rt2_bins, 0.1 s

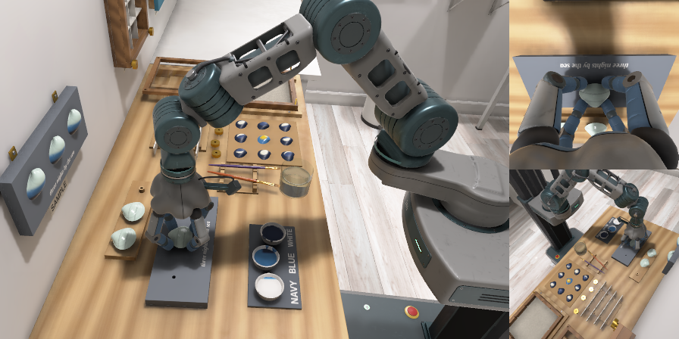R 635 97 43, 0 0 -100, 66 75 0, 42, tips 0 -30 157, 31 0 158, 0 32 158, -31 0 157. Base. Camera 502 620 670, 1 -77 -64, -99 -7 8

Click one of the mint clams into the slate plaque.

0 128 128 127 128 128 128 211 128 126 128 131 128 129 128 131 129 125 128 129 128 128 128
